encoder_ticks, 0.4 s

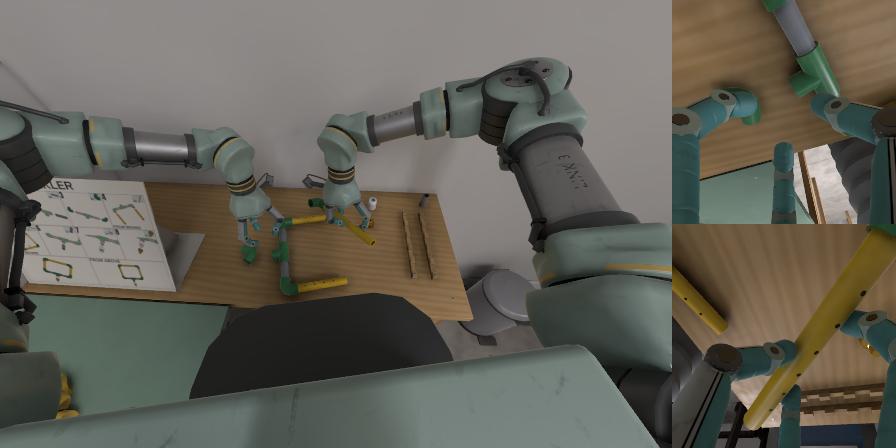R joints 100 19 -115 96 -98 84 -74, 465 -68 113, -14 -1 -99, 51 -86 -6, 56, tips 0 3 140, 42 31 147, -42 33 146. L joints 101 30 -119 99 -98 80 -49, 472 150 98, -14 -3 -99, 3 -100 2, 48, tips 0 32 146, 28 -16 146, -27 -16 146. Torso joints 376. Base. Head -7 53. Camera 101 -8 602, 60 -7 -80, -12 -99 0
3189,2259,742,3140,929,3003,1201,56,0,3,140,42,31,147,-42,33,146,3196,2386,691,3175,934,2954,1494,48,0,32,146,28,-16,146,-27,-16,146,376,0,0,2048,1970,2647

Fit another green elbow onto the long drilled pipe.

3184,2252,751,3105,942,3035,1405,42,0,26,120,36,8,144,-36,10,143,3210,2421,662,3227,891,2911,1306,48,0,32,146,28,-17,146,-27,-16,146,376,0,0,2048,1969,2647
